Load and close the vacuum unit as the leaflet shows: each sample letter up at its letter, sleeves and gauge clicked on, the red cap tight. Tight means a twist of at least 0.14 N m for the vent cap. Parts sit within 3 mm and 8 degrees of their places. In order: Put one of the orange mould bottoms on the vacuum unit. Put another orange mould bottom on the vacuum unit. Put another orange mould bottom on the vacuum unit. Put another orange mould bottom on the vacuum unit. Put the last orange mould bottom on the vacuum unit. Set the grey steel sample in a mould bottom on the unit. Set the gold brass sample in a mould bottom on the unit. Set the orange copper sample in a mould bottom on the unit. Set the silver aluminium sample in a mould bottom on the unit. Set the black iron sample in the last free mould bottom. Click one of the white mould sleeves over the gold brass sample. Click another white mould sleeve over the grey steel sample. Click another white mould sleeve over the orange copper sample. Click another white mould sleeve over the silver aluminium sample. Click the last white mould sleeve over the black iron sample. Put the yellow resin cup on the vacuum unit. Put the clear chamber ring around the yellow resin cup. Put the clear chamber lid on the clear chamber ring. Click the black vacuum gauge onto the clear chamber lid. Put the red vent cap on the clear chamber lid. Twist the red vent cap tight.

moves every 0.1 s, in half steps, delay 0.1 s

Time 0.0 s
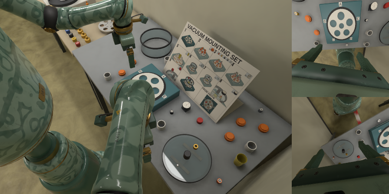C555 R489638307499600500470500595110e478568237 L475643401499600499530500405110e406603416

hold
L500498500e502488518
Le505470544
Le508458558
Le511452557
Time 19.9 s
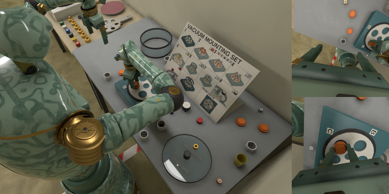C555 R476696408500600500539500592039e515644347 L436651446500600500570500429110e369616466

R499516497
R499514497
hold
hold
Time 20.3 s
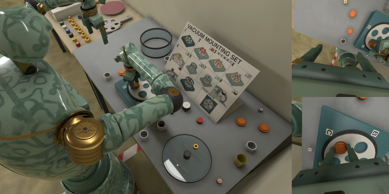C555 R476698408500600500539500592039e514645347 L435651446500600500570500429110e369616466

R502504497500500500515
R502500497
hold
hold
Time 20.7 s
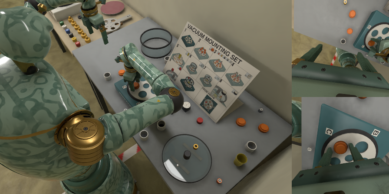C555 R476698408500600500539500592054e515645347 L436651446500600500570500429110e369616466

hold
R498498499
hold
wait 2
R500482500
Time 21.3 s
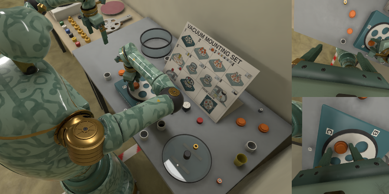C555 R476698408500600500539500592054e515645347 L436651446500600500570500429110e369616466

R504462498500502500500
R517442485500516500500
R536432471500530500500
R554434457500538500500e536474452
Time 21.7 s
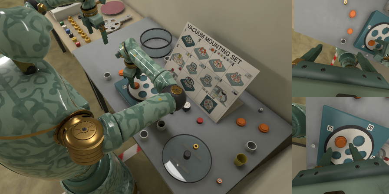C555 R479689406500600500546500589054e517641346 L435651446500600500570500429110e369616466

R567444445500540500500
R573452440500540500500
R574458438499540502500
R575462437497540501500
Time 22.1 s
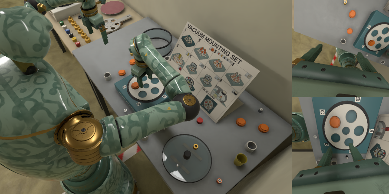C555 R493677395500600501569499572054e525635333 L436651446500600500570500429110e369616466

R576462438498540499500
R576464438498542499500e521486423
R576464438500540500500
R578466436500540500500
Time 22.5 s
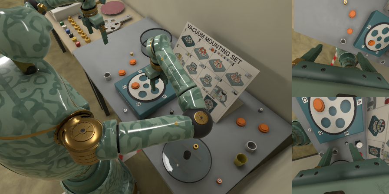C555 R508670382500600501587500549054e531631317 L436651446500600500570500429110e369616466

R578466436498540499500
R578466436497540501500
R576466438497540501500
R576466438498540499500
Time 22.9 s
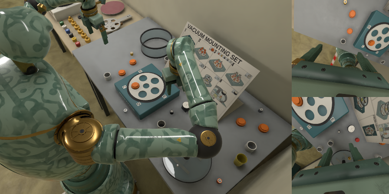C555 R525662369500600500598500522054e532627301 L436651446500600500570500429110e369616466

R575466437500540500500
R574464438500540500500
R571462442498538499500
R560466451499532497500
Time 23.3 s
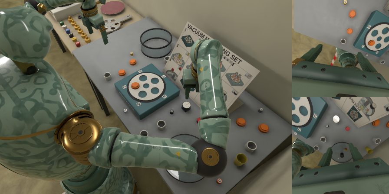C555 R541655356499600500600501492054e531623288 L436651446500600500570500429110e369616466

R546474463499524497500
R524486478498514499500
hold
hold
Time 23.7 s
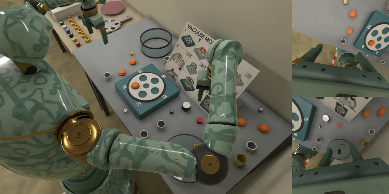C555 R549651349500600500597500477054e530619283 L436651446500600500570500429110e369616466

hold
hold
hold
B501499504
B505496515
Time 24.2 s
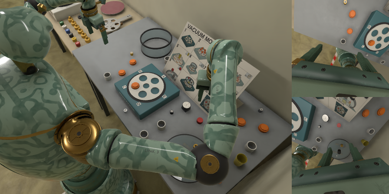C555 R549651349500600500597500477054e530619284 L436651446500600500570500429110e369616466

R500498500 B511492530
B516489544
B520486554
B522484560
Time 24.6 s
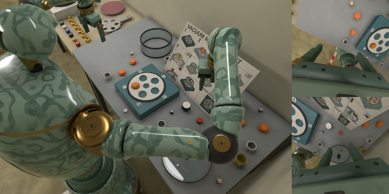C555 R553651365500600500599500487054e538619295 L430651450500600500577500436110e363616464

B523484563
B522485560
B519487552
B515489541
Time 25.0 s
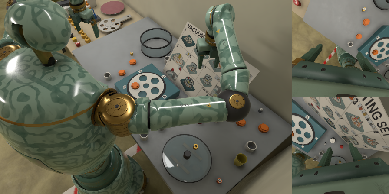C555 R556651394500600500600500505054e554619323 L420651457500600500587500451110e351616458

B510493527
hold
hold
hold
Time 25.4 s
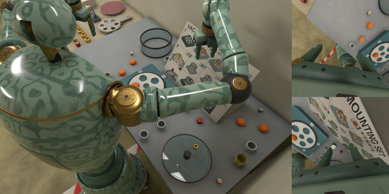C555 R555651405500600500599500511054e559619337 L416651459500600500590500456110e346616454

hold
hold
hold
hold
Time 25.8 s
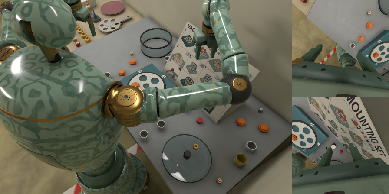C555 R555651405500600500599500511054e559619337 L416651459500600500590500456110e346616454

L522518503500500500460
L548538507500500500460
L572552511500500500473
L585558512
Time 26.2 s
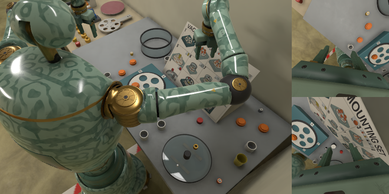C555 R555650405500600500599500511054e559619337 L422656459500600500590500456062e351618456

L592560512
L594558513e587550509
L594558513e592552502
L594560513e591552495
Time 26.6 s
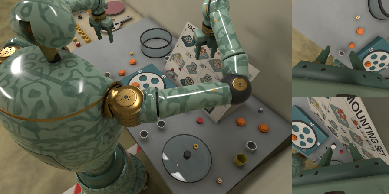C555 R555650405500600500599500511054e559619337 L442669462499600499590500456063e369627459

L592562512e590550487
L592564512
L585570512
L578576512
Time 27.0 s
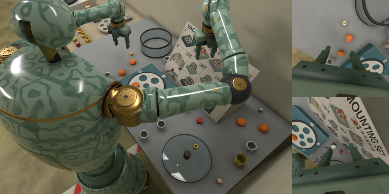C555 R555650405500600500599500511054e559619337 L461683465499600499590500456063e388637457

L557578508
L537574505
L517558504
L504538501
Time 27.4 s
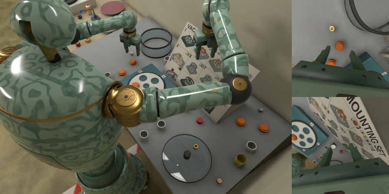C555 R555650405500600500599500511054e559619337 L472699466499600499590500456063e401646451

L500518500
hold
hold
hold
hold
